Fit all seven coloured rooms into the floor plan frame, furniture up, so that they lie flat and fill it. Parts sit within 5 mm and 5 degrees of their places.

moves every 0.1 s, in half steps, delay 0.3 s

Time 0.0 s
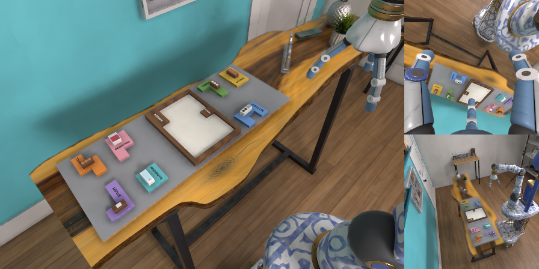C550 R583594361500600499422500437142t500418647i571541647m429541647e607551286

hold
R500494500
R500480500e500482500
R500464500e500464500
R500454500e500456500
R500454500e498458500
R500462500e500458500
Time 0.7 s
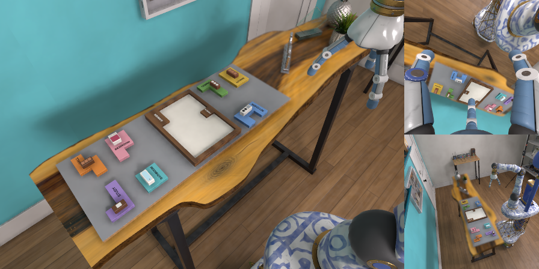C550 R583591361500600499422500437142t500418647i571541647m429541647e606549286

R500476500e504466499
Re502484500
hold
hold
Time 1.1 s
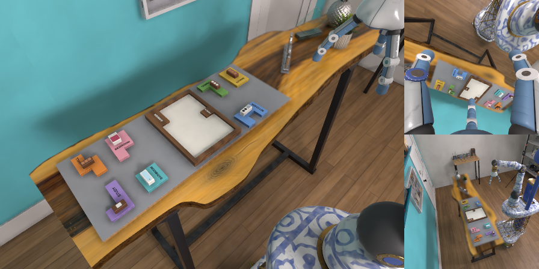C550 R583582361500600499422500437142t500418647i571541647m429541647e606540286

hold
hold
B502501501
B510504502
B521508504
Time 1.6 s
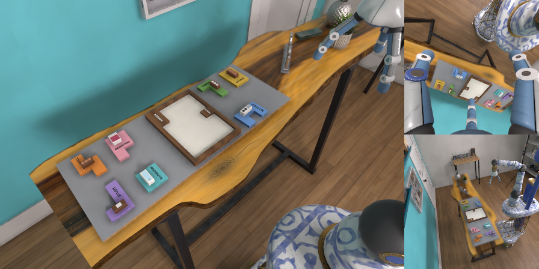C550 R583581361500600499422500437142t500418647i571541647m429541647e607538286

B531512507
B536515508
B537515508
B534514508
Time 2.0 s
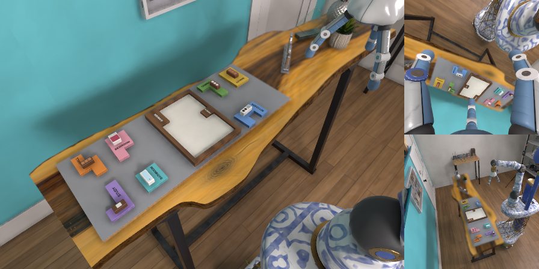C550 R577581364500600499423500436142t500418647i571541647m429541647e603538289

B528511507
B518507504
hold
hold
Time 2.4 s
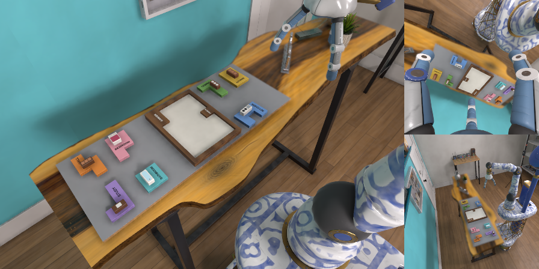C550 R559581372500600499425500434142t500418647i571541647m429541647e588538297

hold
hold
hold
hold
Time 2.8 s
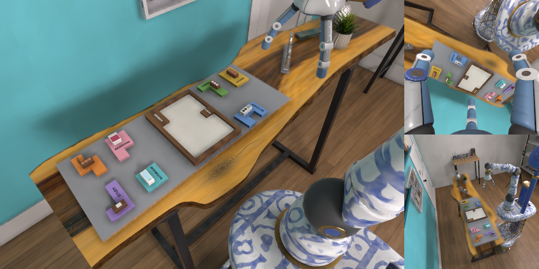C550 R557581373500600499425500434142t500418647i571541647m429541647e583538299

R493500497t500501500i499500500m501500500
R481500495500502500500t500507500i494497500m506497500
R455500485500508500500t500512500i490494500m510494500
R427500475500512500500t500511500i491494500m509494500
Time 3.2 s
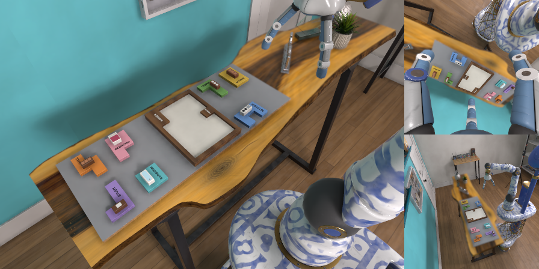C550 R557581373500600499425500434142t500418647i571541647m429541647e583538299

R404502467500514500500t500509499i491495499m509495499
R389506463498516502500t500506500i491495500m509495500
R385520461498518502500t500505500i490495500m510495500
R383540462498518502500t500505500i490494500m510494500
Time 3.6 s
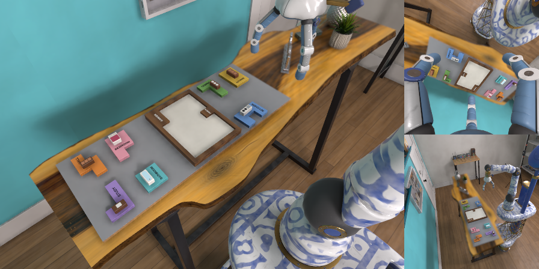C550 R545582369501600500421500439123t500430647i560535647m440535647e581538299

R382568460500518502500t500507500i490494500m510494500
R383592462500518502500t500508500i490494500m510494500
R382618460498516502500t500508500i490494500m510494500
R380638460498516502500t500508500i490494500m510494500
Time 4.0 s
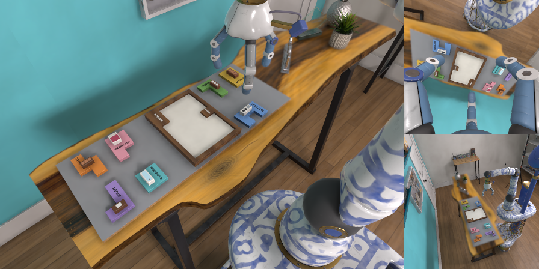C550 R520588361501600499413500450101t500438647i549528647m451528647e574536301

R381648462500518502500t500508500i490494500m510494500
R382648460501518504500t500508500i489494500m511494500
R384632460501518504500t500510500i489494500m511494500
R387612461501518504500t500512500i491495500m509495500e384534508
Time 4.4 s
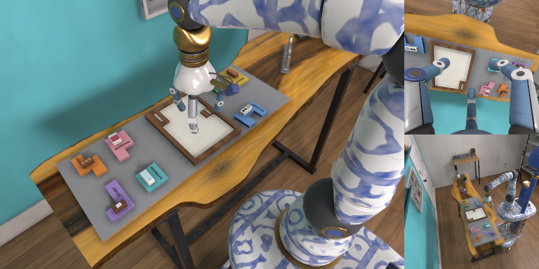C550 R494615352501600499408501462076t500448647i537521647m463521647e560536304

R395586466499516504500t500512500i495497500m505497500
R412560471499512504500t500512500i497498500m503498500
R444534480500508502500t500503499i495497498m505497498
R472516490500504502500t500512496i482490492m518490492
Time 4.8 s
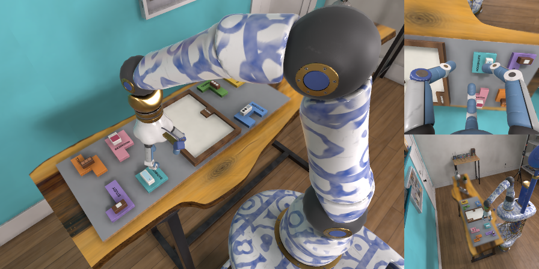C550 R470642344501600499403501475050t500460647i525515647m475515647e535541308

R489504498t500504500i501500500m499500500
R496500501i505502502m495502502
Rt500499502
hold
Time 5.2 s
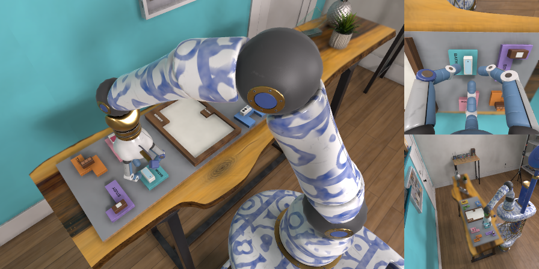C550 R459648340501600498402500480026t500472645i515509643m485509643e523547308

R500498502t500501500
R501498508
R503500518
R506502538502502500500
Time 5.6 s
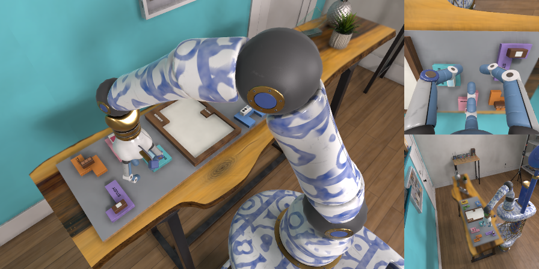C550 R459648341500600498402500480038t500472647i523513647m477513647e523547308

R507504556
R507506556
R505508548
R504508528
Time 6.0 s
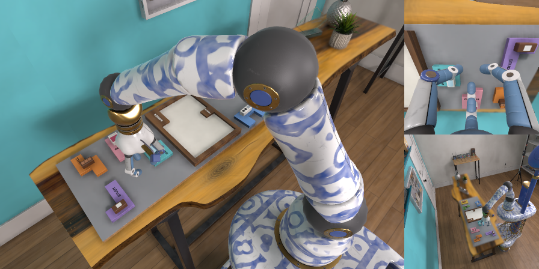C550 R460648346500600499402500480038t500473647i523513647m477513647e522547309

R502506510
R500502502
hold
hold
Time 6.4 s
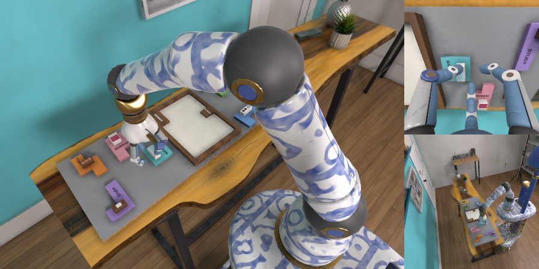C550 R461650355500600499402500481038t500473647i523513647m477513647e520549313

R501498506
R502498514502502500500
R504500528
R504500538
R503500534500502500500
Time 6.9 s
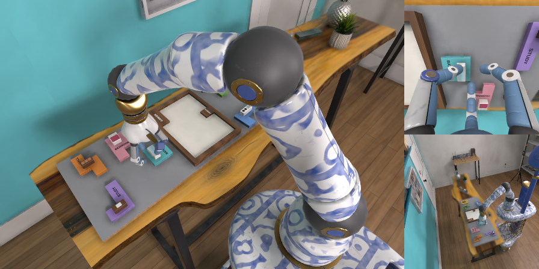C550 R461650355500600499402500481038t500473647i523513647m477513647e520549314

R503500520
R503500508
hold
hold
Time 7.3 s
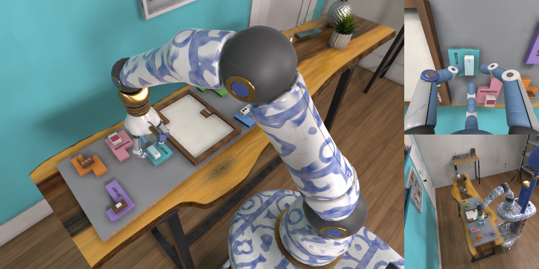C550 R462650362500600500402500482038t500473647i523513647m477513647e519551317

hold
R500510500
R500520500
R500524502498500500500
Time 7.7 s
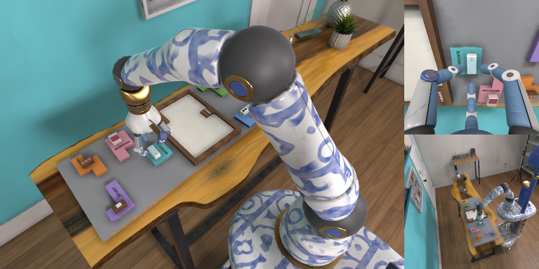C550 R462650363500600500402500482038t500473647i523513647m477513647e519551317

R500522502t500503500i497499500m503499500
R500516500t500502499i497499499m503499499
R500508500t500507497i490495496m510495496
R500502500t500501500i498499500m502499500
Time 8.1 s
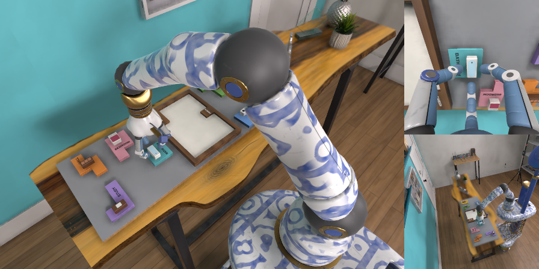C550 R462654363500600499402500482038t500473647i523513647m477513647e517552318

Rt500505499i493496498m507496498
R500500500t500506498i492495497m508496497
Rt500512496i486492493m514492493
Rt500512495i486492492m513492493
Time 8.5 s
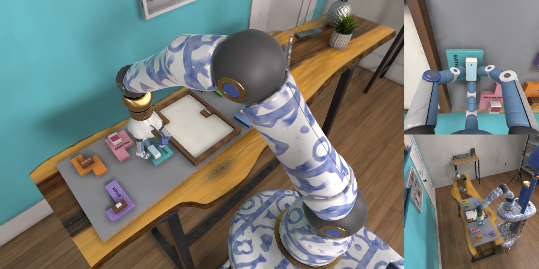C550 R462656363500600499402500482026t500478645i518510645m482510645e517553318

hold
R500498500t500508497i490493495m508495496
R500488500t500506498i494494497m505497498
R500476500
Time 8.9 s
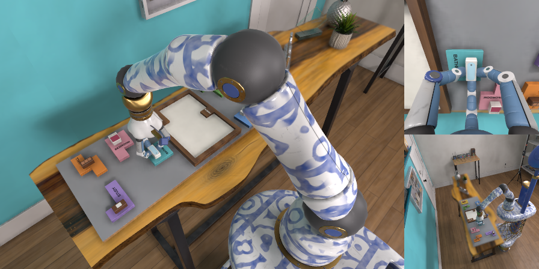C550 R462656363500600499402500482018t500481645i514509644m487508644e516553318

R500458500t500507497i494494496m505497497
R502448500
R502452500
R500462500t500508496i493493495m506496497
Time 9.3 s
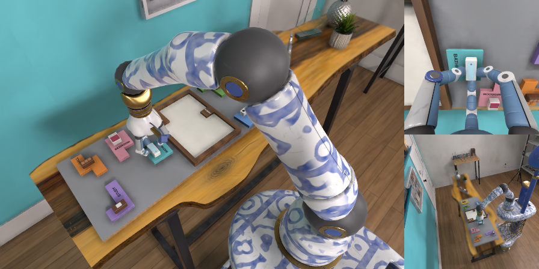C550 R462653363500600499402500482018t500481645i514509644m487508644e517552318

R500480500t500509496i491492495m507495496
Rt500511495i489491493m509494495
Ri489490493m510494495
hold
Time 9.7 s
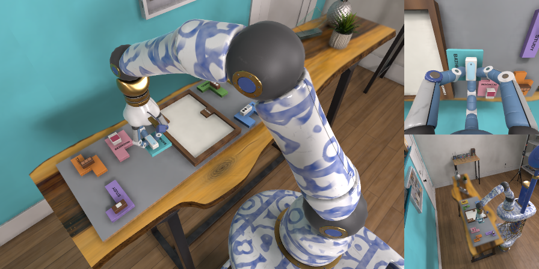C550 R462643363500600499402500482018t500481645i514509644m487507644e521549317

hold
R508498501e501498492
R523500504
R554500508500498498500
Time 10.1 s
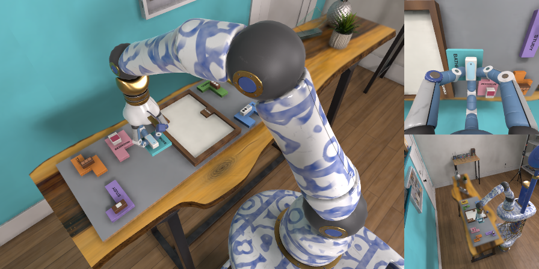C550 R462643363500600499402500482017t500481645i514508644m488507643e521549317

R585500515499498496500
R602504518499498494500
R604512518499498494500
R581524514
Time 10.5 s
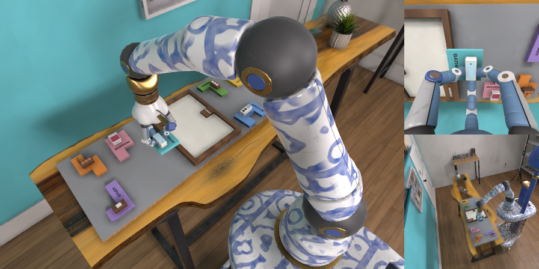C550 R470643364501600499402500481017t500481645i514508644m488507643e524547316

R552530508501498496500t500512494i489490493m508495495
R521526505
R504516501500500498500
R502508500
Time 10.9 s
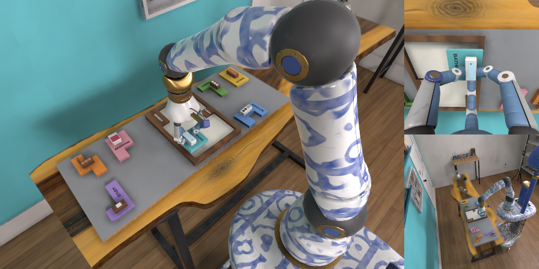C550 R489647367503600499402503480017t500481645i514508644m488507643e534543315

hold
hold
hold
R500500500500502500500
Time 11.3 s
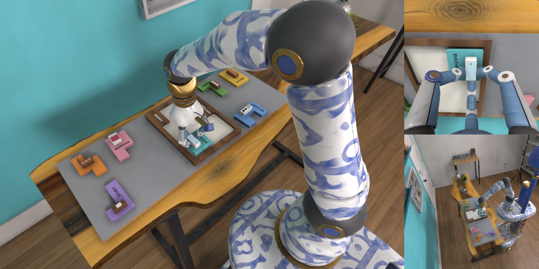C550 R491650368504600499402504480017t500481645i514508644m488507643e533543316

R500502498500504500500
R500508498i490489493
R500512500
R500512498
R501508494
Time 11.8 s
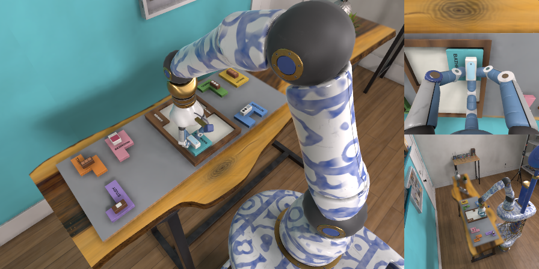C550 R491651368504600499402504481017t500481645i514508644m488507643e533543316

R501504494
R500504498
hold
hold
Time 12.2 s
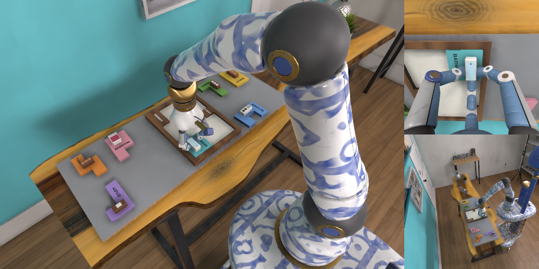C550 R491653367504600499402504482017t500481645i514508644m488507643e532544317

Rt500509496i492492495m506496497
Rt500503499i497497499m502499499
Rt500499500i501500500m499500500
Rt500499500i501500500m499501500
Rt500498500i502501500m499501500
Rm499501500
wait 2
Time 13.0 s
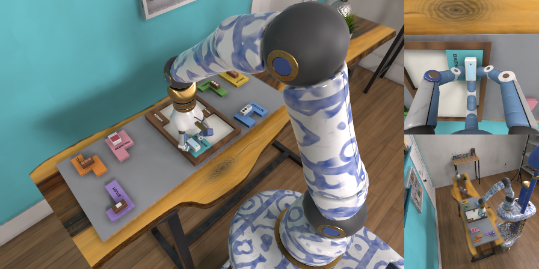C550 R491654367504600499402504481021t500479645i515509644m486508644e532544317

R500498500
R500490500
R500480500
R500470500
R496464501500502500500t500498500i503501500m496502500
R480472503500510500500t500492501i509505502m490506502
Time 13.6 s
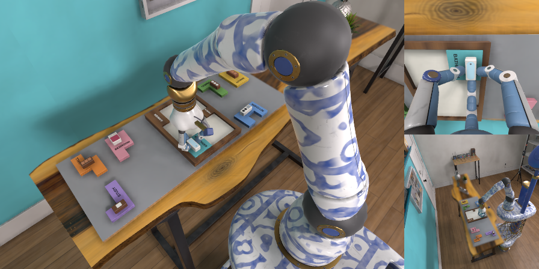C550 R491652367504600499402504481023t500478645i516510644m485509644e532544316

R458488505498522500500i509505502m489506502
R428498507498538502500t500494501i507504502m491505502
R405500511500550502500i504503501
R389500513502558502500
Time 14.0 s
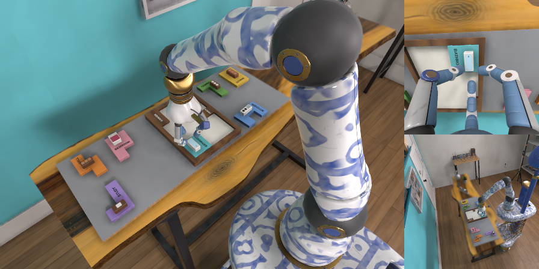C550 R488646367504600499401504487034t500473646i521512645m480512645e534543315

R383500512503560504500t500499500e418552505
R383500512503562504500
R383500512503562504500i501500500
R387504514503560504500m499500501
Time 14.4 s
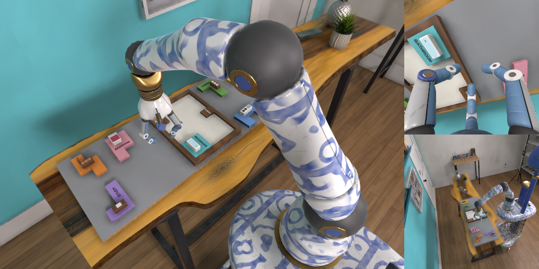C550 R467646370503600498403503525045t500469646i526516647m474515646e521550318

R395508513503556504500
R418514509501544504500
R444520507501530504500
R473516506503516504500
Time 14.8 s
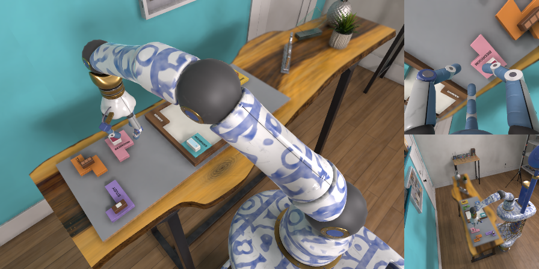C550 R442647372502600499424502565047t500469646i527516647m473516646e504565320

R490510504
hold
R500500500
hold
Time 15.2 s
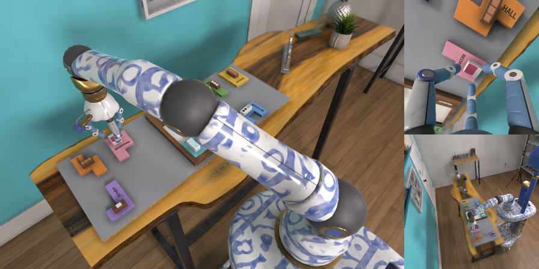C550 R432650374500600500438500578047t500469646i527516647m472516647e496576324

hold
R500510500
R500520502500500498500
R500524502
R500522502t500502500i497499500m503498500
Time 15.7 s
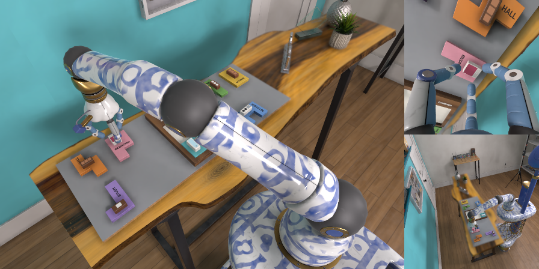C550 R432650374500600500438500578047t500469646i527516647m472516647e496576324

R500516500i497498499m504498499
R500510498t500507498i490495497m510495497
Rt500501500i499499500m502499500
R500500500t500505499i493496498m507496498
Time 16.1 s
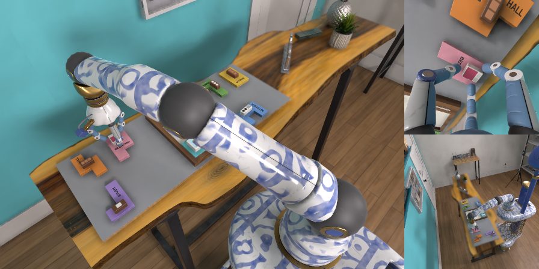C550 R432655374501600500438501578046t500469646i527515647m473515647e495578324

Rt500507498i491495497m510495496
Rt500512496i485491493m515491493
Rt500512495i484491492m516491492
hold
